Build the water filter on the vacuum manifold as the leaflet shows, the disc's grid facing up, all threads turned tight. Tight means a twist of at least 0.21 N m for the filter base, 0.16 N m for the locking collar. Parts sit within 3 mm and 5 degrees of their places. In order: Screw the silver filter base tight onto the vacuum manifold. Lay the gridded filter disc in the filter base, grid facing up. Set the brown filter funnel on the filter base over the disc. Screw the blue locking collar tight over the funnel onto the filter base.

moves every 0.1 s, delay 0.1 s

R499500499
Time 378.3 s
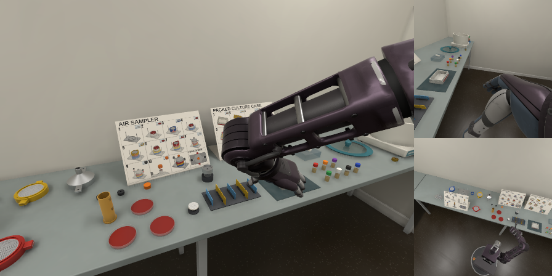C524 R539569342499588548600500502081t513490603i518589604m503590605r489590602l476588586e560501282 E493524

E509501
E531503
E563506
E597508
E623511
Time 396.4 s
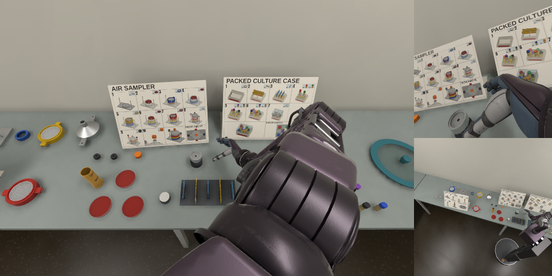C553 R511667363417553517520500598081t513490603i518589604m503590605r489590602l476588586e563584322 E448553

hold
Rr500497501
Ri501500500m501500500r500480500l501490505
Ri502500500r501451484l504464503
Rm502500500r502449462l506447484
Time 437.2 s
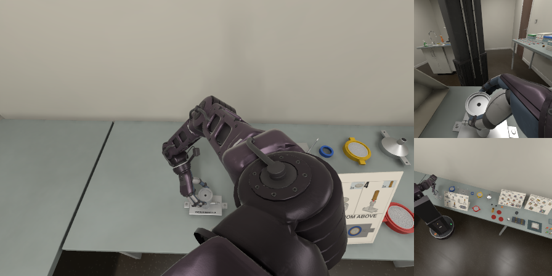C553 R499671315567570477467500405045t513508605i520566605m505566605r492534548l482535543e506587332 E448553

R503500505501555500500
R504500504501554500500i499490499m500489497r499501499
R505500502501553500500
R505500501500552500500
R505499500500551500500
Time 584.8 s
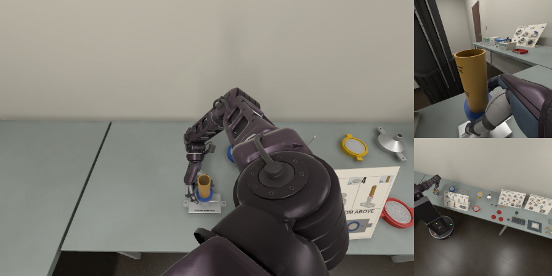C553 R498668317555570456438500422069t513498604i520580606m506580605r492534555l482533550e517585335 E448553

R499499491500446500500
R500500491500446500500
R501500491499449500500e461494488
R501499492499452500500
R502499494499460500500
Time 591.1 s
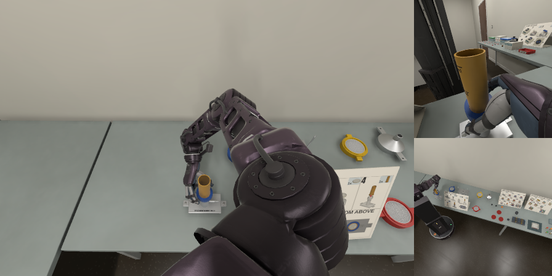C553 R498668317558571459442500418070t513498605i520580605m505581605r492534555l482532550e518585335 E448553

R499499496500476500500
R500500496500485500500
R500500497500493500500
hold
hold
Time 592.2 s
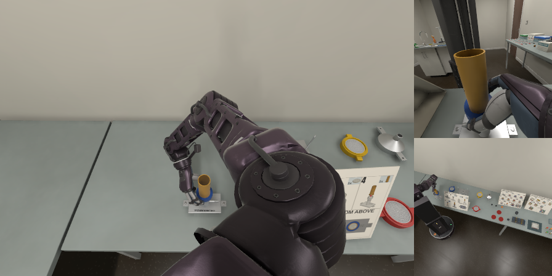C553 R498668317568570479470500405059t513503605i520575605m505575605r492534556l482532550e507585333 E448553

Rt500499500i500496500m500498500
Ri500499500m500501500
Rt500510500i500496500m500495499r500500499
Rt501522498i499492499m500490498r500500497l500500498
Rt502530495i499487499m500486497l501500498
R500499499500505500500t502528496
R500499499500511500500t502529495i499485499m499485497r500500498l501501498
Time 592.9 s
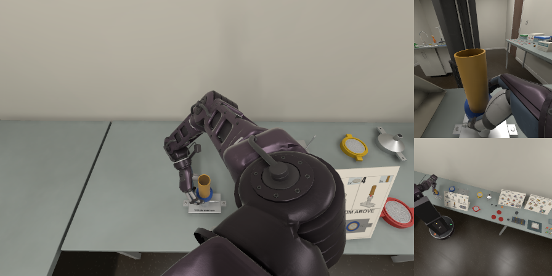C553 R498668317568570479470500405053t513506605i520571605m505571605r492534553l482532548e507585333 E448553

R500499500500519500500r500500498
R501500501500525500500r500500498l500500498
R502500502500529500500
R502499502500530500500r500500498l500500498
R502500501500527500500
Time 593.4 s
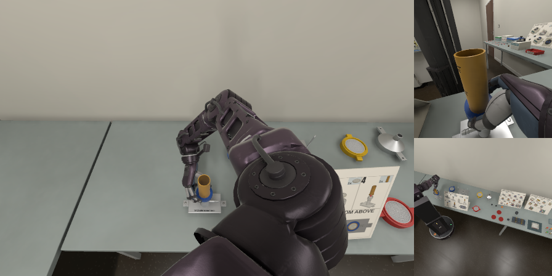C553 R498668317556570456439500421052t513506605i520571605m505571605r492534551l483533546e516585335 E448553

R502500500500522500500
R502499500500520500500t502529495r500501498l500501499
R502500500500520500500
R502500500501520500500
R502500500501520500500
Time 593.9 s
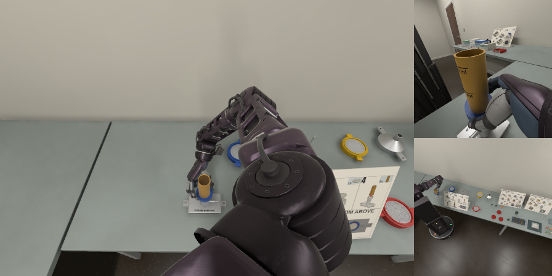C553 R498668317533570437412500453052t512506605i520571606m505571605r492535548l482534544e530584335 E448553

R502500500500520500500m500485497r499501499l500501499
R502500500500520500500
R502500499500521500500
R502500499500521501500t506528495
R502501499500517501500
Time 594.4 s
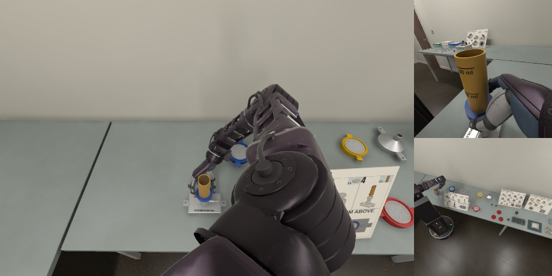C553 R499668318510570430401501487052t509507604i521571606m506572606r491536547l482535543e542581334 E448553

R501501498500513500500t510528495m499484496
hold
Rt512528496i497485498m498483496
R500500500500502501500
hold
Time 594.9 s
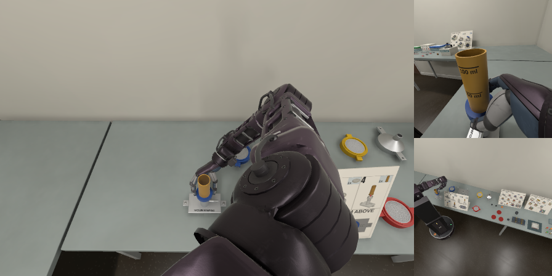C553 R499668318497570429400501504052t509507604i521571606m507572606r491536547l482535543e547580333 E448553

Rt511528495
hold
Rt512529495
hold
Rt509522498i497489499m498487498
R500500500500502499500t503507500i499496500m499496500
R500500500500503499500t499499500i500501500m500501500
Rt499497500i500503500m500503500
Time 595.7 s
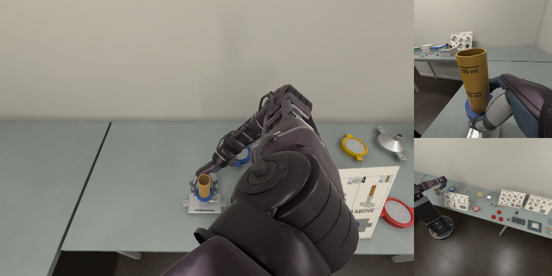C553 R499668317496570429400500505053t511506604i521571606m506572606r491536547l482535543e547580333 E448553

R500500500500502500500t500495500i500505500m500505500
Rt501484499i499516499m500515499r500500503l500499503
R499498500500501500500t502488500m500512500r500499503
R500492505t502493499i499507499m500506499r500500504l500498505
R500484512t501500500r500500503l500500503
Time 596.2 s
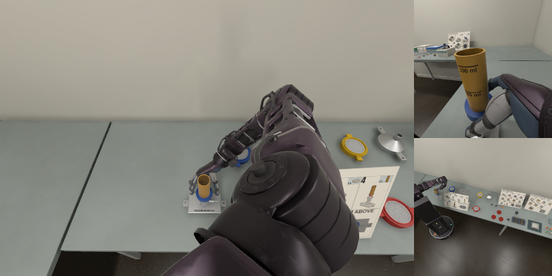C553 R499668318494570429400500508081t511492604i521587605m506586606r491535549l482534545e548580332 E448553

R501476520499500500500m499499500r500500503
R502470526498500500500i500499500l501500501
R502467532496500501500t500501500r500500502
R502466535494500501500l500500501
R502471532494500501500r500500501l500500501
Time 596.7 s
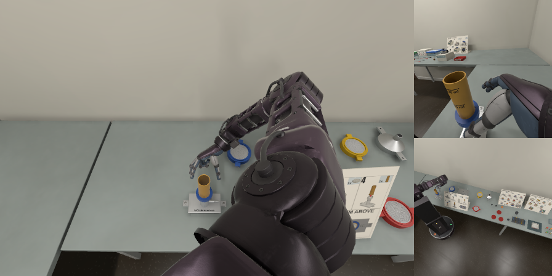C553 R500655329494568427400500508081t512492604i520585605m505586606r491535553l482533548e550572334 E448553

R501476526494500500500
R500483517496500500500r500499501
R500489510497500500500
R500494504
hold
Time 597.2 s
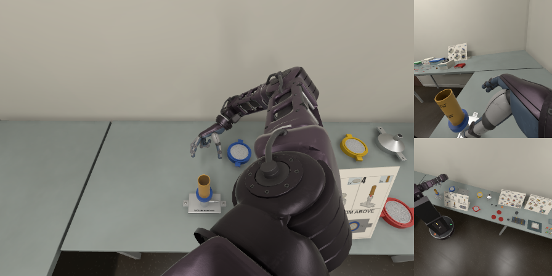C553 R501644342493562421400500508080t512493604i520585605m505586606r491534555l482533549e548571336 E448553

hold
hold
hold
hold
hold
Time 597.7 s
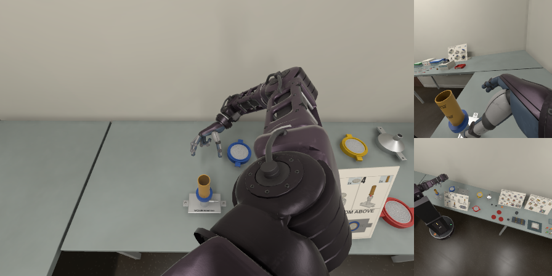C553 R501644342493561421400500508080t512493604i520585605m505586606r491534555l482533549e548571336 E448553

hold
hold
hold
hold
hold
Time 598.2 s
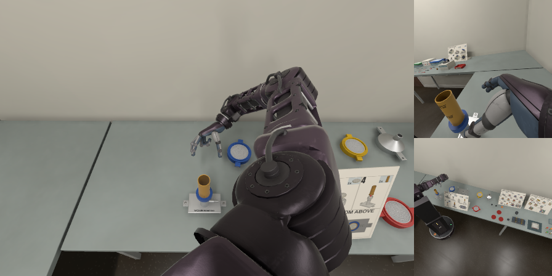C553 R501644342493561421400500508080t512493604i520585605m505586606r491534555l482533549e548571336 E448553

done
